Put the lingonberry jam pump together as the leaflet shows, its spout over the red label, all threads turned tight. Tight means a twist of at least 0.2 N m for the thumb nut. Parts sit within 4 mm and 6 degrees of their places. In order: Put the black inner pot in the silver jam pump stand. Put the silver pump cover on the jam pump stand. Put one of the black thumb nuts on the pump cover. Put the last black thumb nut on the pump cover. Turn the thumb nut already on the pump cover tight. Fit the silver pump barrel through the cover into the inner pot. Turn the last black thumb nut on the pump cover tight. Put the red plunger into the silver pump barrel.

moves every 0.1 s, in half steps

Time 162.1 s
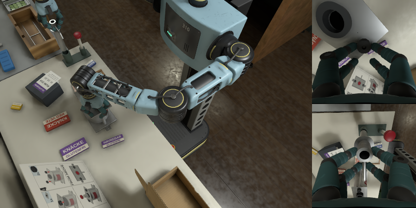C559 R392681461500600500581500559021t518482629i519519630m481510630r481490631e448634514 L447707365501600500598499481024t518520631i519480631m481480631r481520631e520649340

Lt500501500i500500499m500505500r500495500
Lt500501500m500505500
Li500500499m500505500r500495500
Lm500505500r500495500
L504498499501502502500i500500501m500505500r500495500
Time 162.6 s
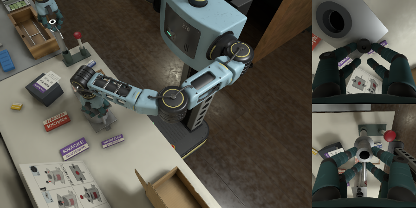C559 R392681461500600500581500559021t518482629i519519630m481510630r481490631e448634514 L447707365501600500598499481025t518521631i519479631m481487631r481513631e520649340

Lm500505500r500495500
Lm500505500r500495500
Lm500505500r500495500
Li500500499m500505500r500495500
Lt500494498i500511496m500508496r500492496
Lt500481492i500530486m500525484r500475484
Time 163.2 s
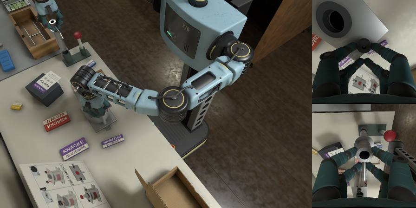C559 R392681461500600500581500559021t518482629i519519630m481510630r481490631e448634514 L447707365501600500598499480022t518519631i519481631m481494631r481506631e520649340

L503500501500504500500t500498500i500501500m500502500r500497500
L503498501500516500500t500489497i500518493m500518491r500482491
L501498502500528500500t500478490i500534481m500533477r500468477
L499498503500538500500t500469483i500544468m500542462r500458462
L497498503500542500500t500471483
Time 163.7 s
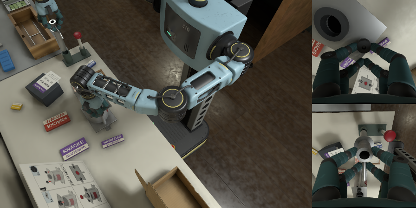C559 R392681461500600500581500559021t518482629i519519630m481510630r481490631e448634514 L447708366501600500594499465019t519517630i519482631m481496631r481505631e519649341

L497498503500544500500t500471483i500544468m500541462
L497498503500544500500
L498498505500546500500t499471484
L498498505500546500500
L498498505500546500500
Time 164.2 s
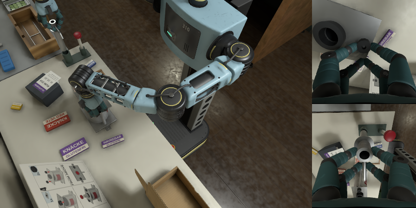C559 R392681461500600500581500559021t518482629i519519630m481510630r481490631e448634514 L445708366501600499578499438019t519517630i519482631m481496631r481505631e518649342

L498498505500544500500
L499498504500532500500
hold
hold
hold
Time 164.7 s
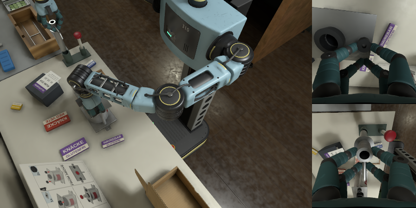C559 R392681461500600500581500559021t518482629i519519630m481510630r481490631e448634514 L444708366501600499567499426018t518517630i519483630m481496631r481505631e518649343

hold
L506498504500512500500
L505498507500524500500
L505498507500532500500
L505498509500536500500
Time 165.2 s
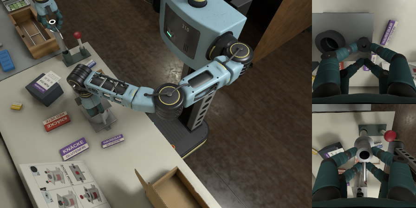C559 R392681461500600500581500559021t518482629i519519630m481510630r481490631e448634514 L444708367500600499557499418018t518517630i519483630m481496631r481505631e517649343

L505498509500538500500e493496509
L505498509500536500500e495494508
L507498508500526500500
L509498507500516500500
hold
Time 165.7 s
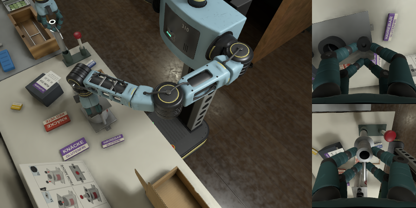C559 R392681461500600500581500559021t518482629i519519630m481510630r481490631e448634514 L443708368500600499542499409018t519517629i519483630m481496631r481505631e517648344

L510498505
hold
Rt501528486i499456467
L507498502500500500500
hold
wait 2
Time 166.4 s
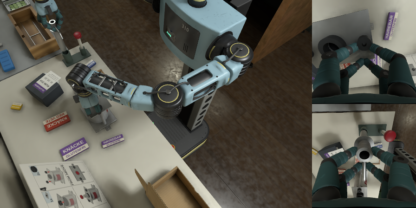C559 R391681461500600500581500559021t519482629i519519630m481510630r481490631e448634514 L442708368500600499542499409015t518516629i519484630m481496631r481505631e517648344

L511496502
hold
R509492501501498502500 Lt501478489i500535478m500535472r500465472
R508484499501494502500 L514496503t501491497i500515494m500514492r500486492
R511474494501490502500 L517496505500502500500t500501500i500499500m500497500r500503500
R519464482500482500500 Lt500503500i500497500m500494500r500506500
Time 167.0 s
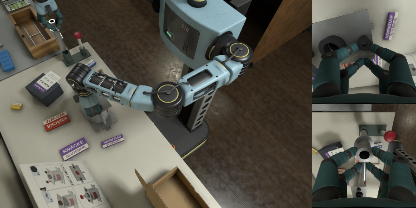C559 R392680461500600500579500561021t519482629i519519630m481510630r481490631e448634514 L443707368499600499541499409018t517517630i519483630m481494631r481506631e517648344

R529456468500474500500 Lt500504500i500496500m500492500r500508500
R540454451500466500500 L511492502t501510501i500492500m500480500r500519500
R547456436502460499500 L506482500t501511501i500491500m500483500
R551462424502456499500 L502470499t501508501i500494500r500513500
R553468419502452499500 L503458497t501499501i500500501
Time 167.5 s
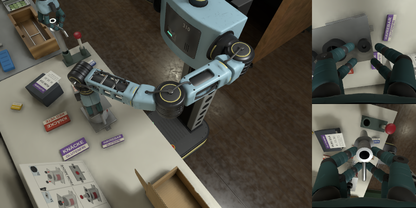C559 R399672451500600500563500578021t519482629i519519630m481510630r481490631e446631510 L444705368500600499540499408040t518529631i519473631m481476631r481524631e517648344

R559472417499452498500 L520440484t501495500i500502500m500498500r500502500
R562474418499452498500 L540426468t500495500
R563474417499452498500e487472454 L564426449r500499500
R563474415500452500500e485476448 L580436434i500501500m500501500
R560476414500454500500e486476445 L593450423501498497500
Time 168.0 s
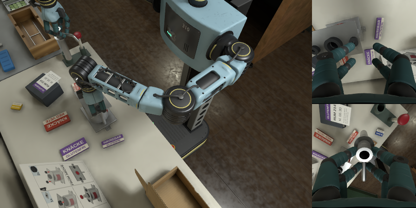C559 R410667434501600501533499594021t519482629i519519630m481510630r481490631e443626501 L452692362499600499540499408033t518525631i519475631m481474631r481526631e524642334

R560476414500454500500e487478441 L598460419r500499500
R559478417499452498500e490476438 L600466419
R559476417499452498500 L602468418
R559476417499452498500 L602468418e603486445
R561476416500454500500 L602468418e604486453
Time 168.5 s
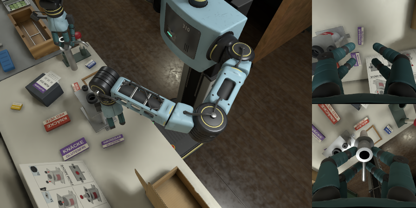C559 R420663418501600501503499600021t519482629i519519630m481510630r481490631e441622489 L469685347499600500541500409033t518524631i519475631m481475631r481525631e543640320

R561478416500454500500 L595472423
R561476416498452501500 L587474430
R559478417498452501500 L569480445
R560480419500452500500 L551486460
R558486419500454500500 L530490478
